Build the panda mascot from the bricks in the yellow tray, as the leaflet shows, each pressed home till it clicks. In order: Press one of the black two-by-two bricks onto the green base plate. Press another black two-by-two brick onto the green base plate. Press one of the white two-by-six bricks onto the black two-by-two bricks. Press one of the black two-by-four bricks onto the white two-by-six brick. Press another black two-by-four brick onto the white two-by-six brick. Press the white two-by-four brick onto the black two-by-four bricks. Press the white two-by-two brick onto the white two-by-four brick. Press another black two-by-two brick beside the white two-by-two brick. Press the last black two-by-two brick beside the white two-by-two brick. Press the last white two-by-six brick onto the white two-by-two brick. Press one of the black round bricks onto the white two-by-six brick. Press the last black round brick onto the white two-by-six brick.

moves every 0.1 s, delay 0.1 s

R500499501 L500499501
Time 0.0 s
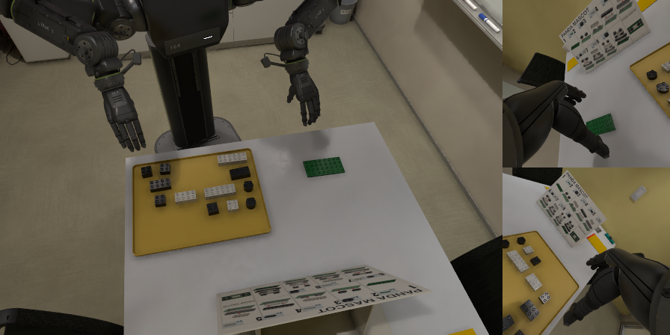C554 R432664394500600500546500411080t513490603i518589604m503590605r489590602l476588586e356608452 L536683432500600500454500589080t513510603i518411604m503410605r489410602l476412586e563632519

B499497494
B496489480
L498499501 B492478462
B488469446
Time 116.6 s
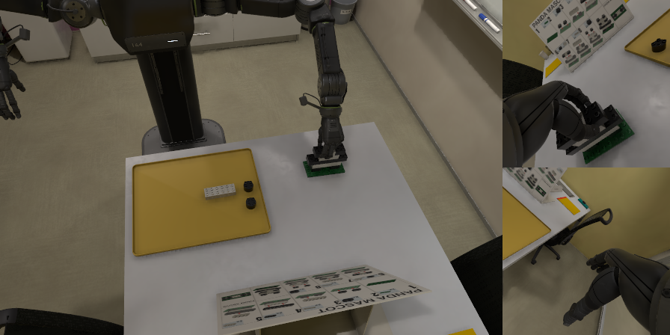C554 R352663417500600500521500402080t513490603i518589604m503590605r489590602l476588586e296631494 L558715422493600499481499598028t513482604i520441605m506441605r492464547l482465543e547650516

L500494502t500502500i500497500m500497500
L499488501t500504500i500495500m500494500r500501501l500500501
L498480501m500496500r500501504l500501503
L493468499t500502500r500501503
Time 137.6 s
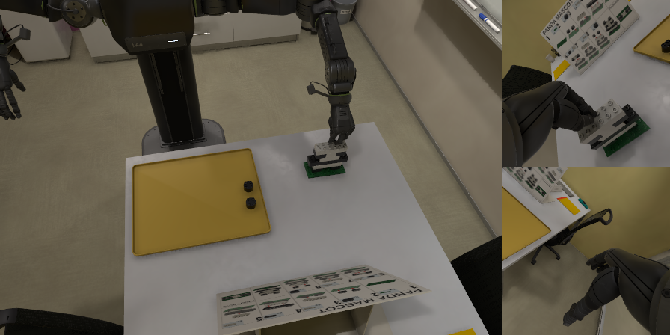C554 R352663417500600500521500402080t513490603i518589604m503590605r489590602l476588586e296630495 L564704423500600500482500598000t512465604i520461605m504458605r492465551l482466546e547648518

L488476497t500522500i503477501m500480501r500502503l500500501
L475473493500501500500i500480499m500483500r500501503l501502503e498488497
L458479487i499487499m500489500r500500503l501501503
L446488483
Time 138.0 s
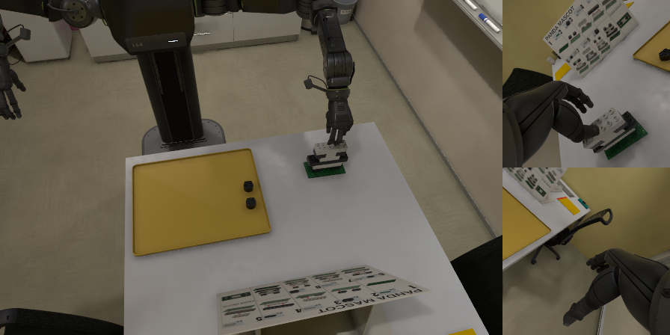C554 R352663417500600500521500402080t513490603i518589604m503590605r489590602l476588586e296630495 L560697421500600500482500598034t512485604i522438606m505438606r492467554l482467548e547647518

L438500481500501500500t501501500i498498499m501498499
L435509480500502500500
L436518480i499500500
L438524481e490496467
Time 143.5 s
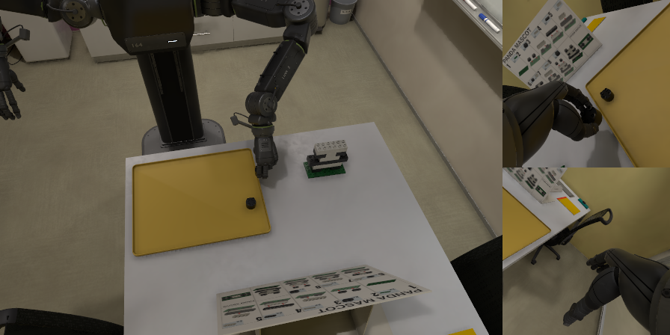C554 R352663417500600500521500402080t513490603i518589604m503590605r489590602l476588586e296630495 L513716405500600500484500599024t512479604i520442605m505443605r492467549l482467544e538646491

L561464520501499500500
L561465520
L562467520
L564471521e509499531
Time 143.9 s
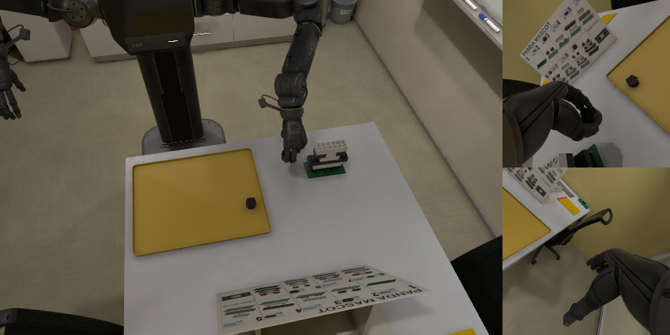C554 R352663417500600500521500402080t513490603i518589604m503590605r489590602l476588586e296630495 L532704411500600500483500599024t512479604i520442605m505443605r491466548l482466543e544644505

L566476522e507500527
L567483522
L568491522500499500500
L564499521
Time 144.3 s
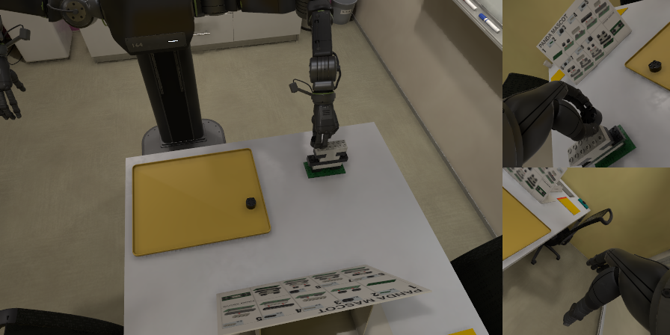C554 R352663417500600500521500402080t513490603i518589604m503590605r489590602l476588586e296630495 L553697418500600501483499599024t512479604i520442605m505443605r491466548l482466543e546644514

L556506519
L542511515
L526516510
L512515505
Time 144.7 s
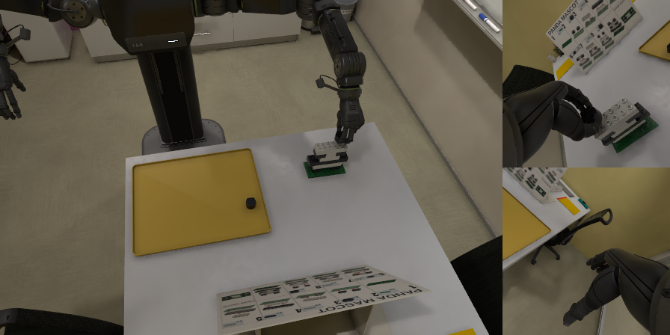C554 R352663417500600500521500402080t513490603i518589604m503590605r489590602l476588586e296630495 L571699424499600501482499598024t512479604i520442605m505443605r491466548l482466543e547647517

L504510502
hold
hold
hold
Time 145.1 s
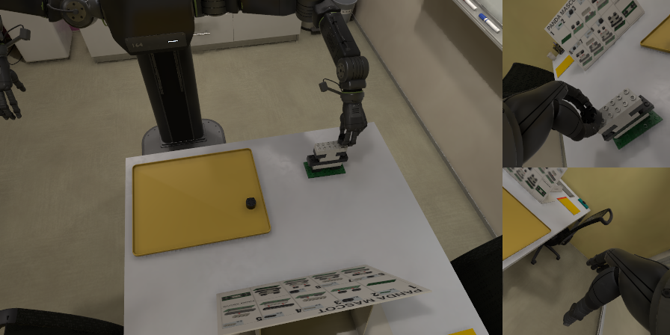C554 R352663417500600500521500402080t513490603i518589604m503590605r489590602l476588586e296630495 L573702424499600501482499598024t512479604i520442605m505443605r491466548l482466543e547648517

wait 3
L499499501
hold
L499499501
hold
hold
L499500501
L499501501500500501500
L499502501
L500503501
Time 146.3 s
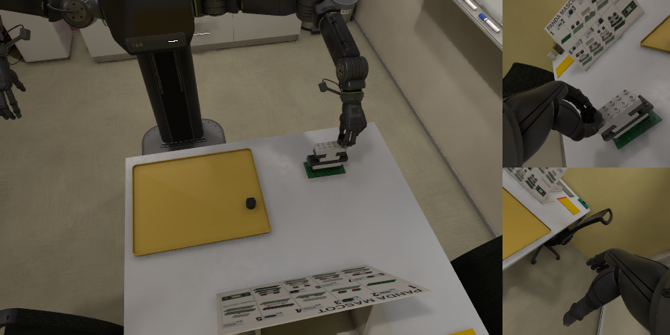C554 R352663417500600500521500402080t513490603i518589604m503590605r489590602l476588586e296630495 L573703424499600501482499598024t512479604i520442605m505443605r491466548l482466543e547648517

L499503501
L499503501
L499503501
L500504501
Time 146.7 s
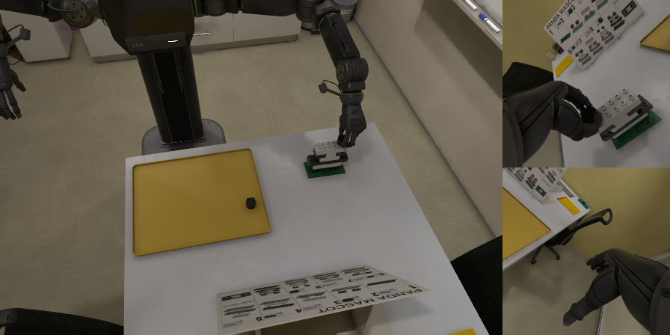C554 R352663417500600500521500402080t513490603i518589604m503590605r489590602l476588586e296630495 L572704424499600501482499598024t512479604i520442605m505443605r491466548l482466543e547649517

L500504501
L500505501
L499505501
L499507501
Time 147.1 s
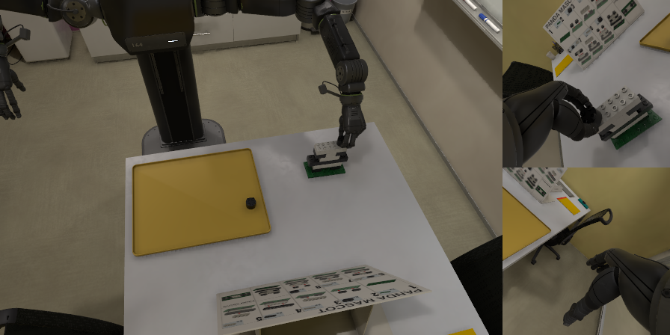C554 R352663417500600500521500402080t513490603i518589604m503590605r489590602l476588586e296630495 L573705424499600501482499598024t512479604i520442605m505443605r491466548l482466543e547649517

L500508501
L500509501
hold
hold
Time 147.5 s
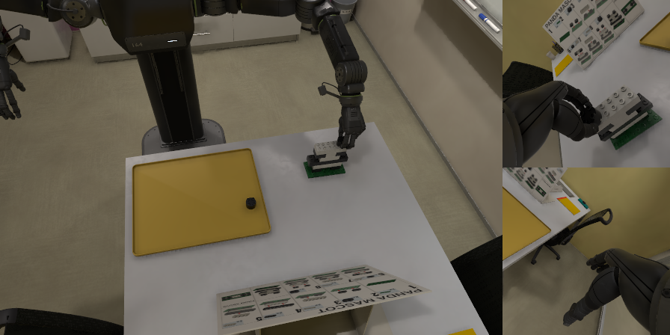C554 R352663417500600500521500402080t513490603i518589604m503590605r489590602l476588586e296630495 L573706424499600500482500598024t512480604i519442605m505443604r491466548l482466543e547650517

Lm500509498r500499499l500499499
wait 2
L500504501t501489498i499506499m500504499
L500502501t500501500i500501500m500500499r500501501l500501501
L500500501i500499500m500499500
L500498501t500501500i500498500m500499500
L499496501t500501500i500498500m500498500
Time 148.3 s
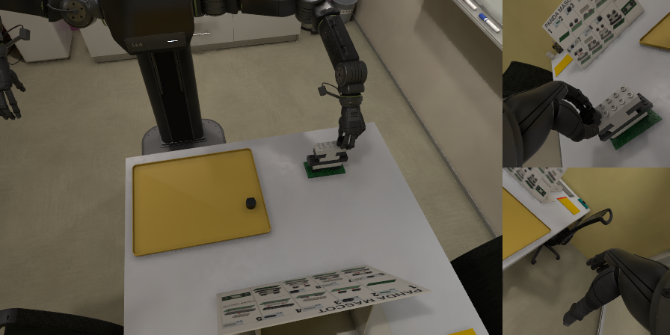C554 R352663417500600500521500402080t513490603i518589604m503590605r489590602l476588586e296630495 L573706424499600501482499598027t512482604i519441605m505442604r492466548l482466543e547650516

L499493501t500502500i500497500m500497500
L499488501t500505500i500495500m500494500r500500502l500500501
L499480501r500499504l500500503e500493500
L494469498t501503500r500500504l500501502e499488501
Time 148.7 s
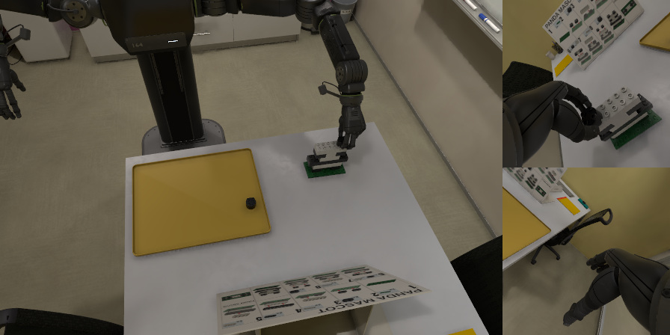C554 R352663417500600500521500402080t513490603i518589604m503590605r489590602l476588586e296630495 L573705424499600501482499598033t512484604i519438605m505438605r492466548l481466544e547649517

L487461494l501501504
L470467485r500500502
L454479476r500500502l501500503
L442493469
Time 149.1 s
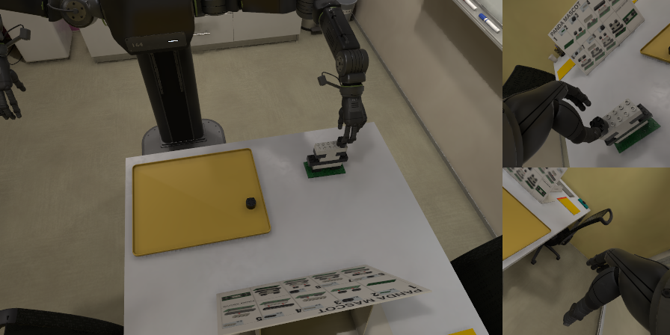C554 R352663417500600500521500402080t513490603i518589604m503590605r489590602l476588586e296630495 L569694422499600501482499598039t513487604i519435605m505435605r492466553l482467548e547646517

L438503466r500500502e492491472
L438512467499501500500l500500501e490491468
L439519468
L440525469499501500500
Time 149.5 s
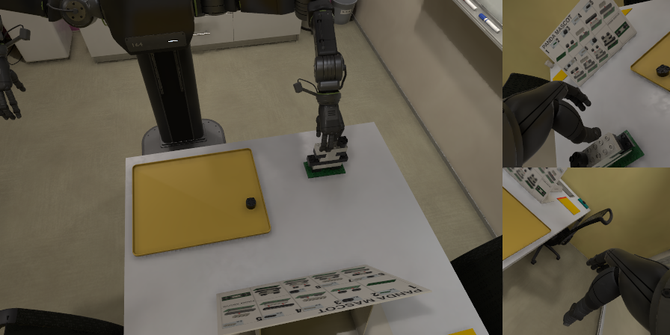C554 R352663417500600500521500402080t513490603i518589604m503590605r489590602l476588586e296630495 L551694412499600501482499598039t513487604i519435605m505435605r492466555l482467549e545643509

L442531470
L443536471
L445538471499501500500e478506457
L446538472
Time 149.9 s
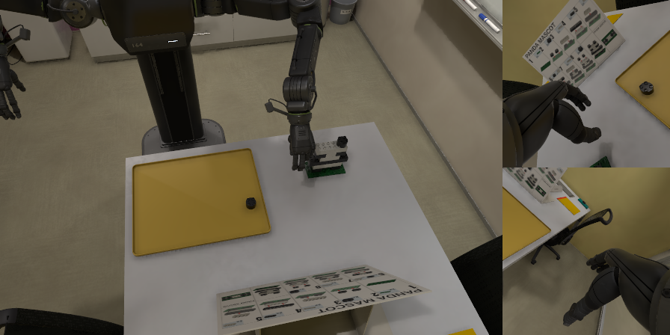C554 R352663417500600500521500402080t513490603i518589604m503590605r489590602l476588586e296630495 L532703401499600501483499598039t513487604i519435605m505435605r492466555l482467550e540642496

L447538472
L450536475
L455533477
L465526482
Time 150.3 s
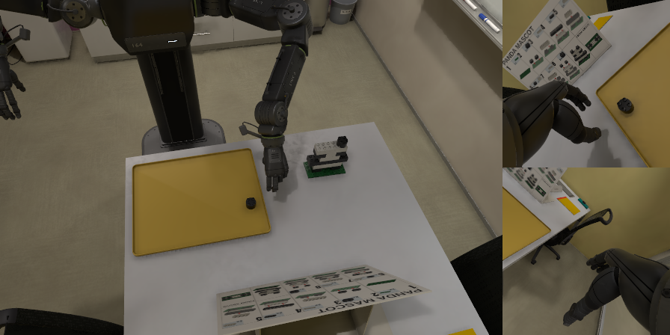C554 R352663417500600500521500402080t513490603i518589604m503590605r489590602l476588586e296630495 L515716391499600500484500599039t513487604i519435605m505435605r492466555l482467550e532646482

L475518487
L486510493e488504488
hold
L498501500500501499500
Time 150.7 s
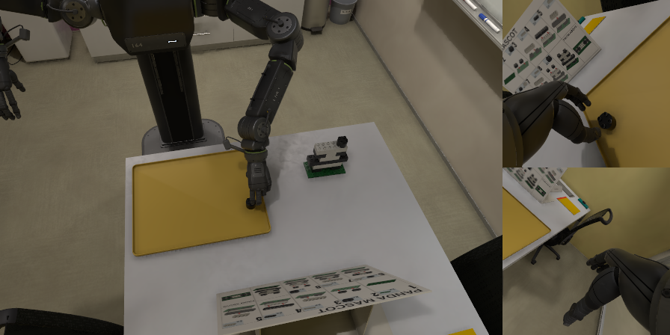C554 R352663417500600500521500402080t513490603i518589604m503590605r489590602l476588586e296630495 L505723386500600500484500599039t513487604i519435605m505435605r492466555l482467550e526650475

hold
hold
L501500501500500500500
hold
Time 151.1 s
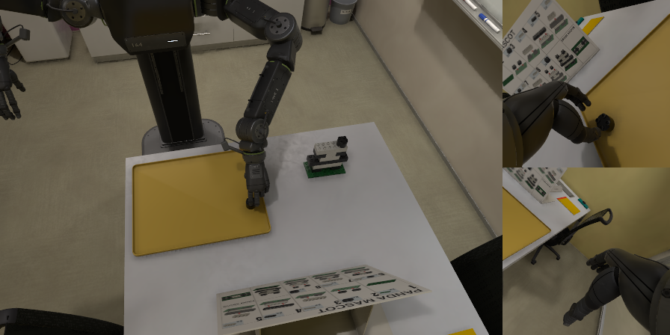C554 R352663417500600500521500402080t513490603i518589604m503590605r489590602l476588586e296630495 L504723386500600500484500599039t513487604i519435605m505435605r492466555l482467550e525649474

L500503502
L499508502500499500500
L498513502500498500500
L498517502
L499518501
